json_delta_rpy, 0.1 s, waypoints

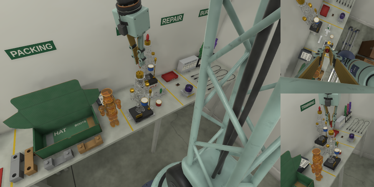R 564 -132 1188, 5 -20 -98, -97 -24 0, 18. Camera 49 169 1566, 60 -36 -72, -51 -86 0

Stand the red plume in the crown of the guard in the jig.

{"arm": {"position": {"x": 0.1, "y": 1.0, "z": -14.3}, "rotation": {"roll": -0.3, "pitch": 0.0, "yaw": 0.3}, "grip": 0.08}}
